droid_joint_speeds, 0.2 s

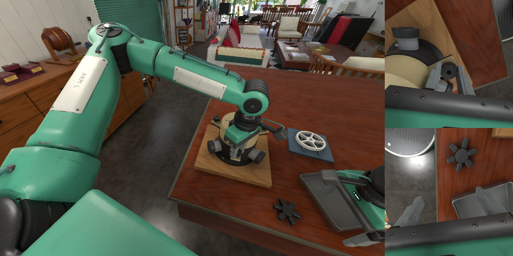R joints 116 55 -113 133 -81 79 142, 414 -218 143, 0 1 -100, 92 39 0, 100. L joints 112 26 -107 113 105 -76 -34, 487 54 161, 0 0 -100, -90 44 -1, 28. Torso joints 568. Base. Camera 130 38 558, 66 34 -67, 46 -89 0

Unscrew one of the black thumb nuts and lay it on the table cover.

[0.01, 0.00, 0.01, 0.00, 0.01, 0.01, 0.00, 0.09, 0.17, -0.04, -0.19, -0.02, 0.15, 0.16, 2.00, 1.00, -0.004, 0.000, 0.000, 0.00]
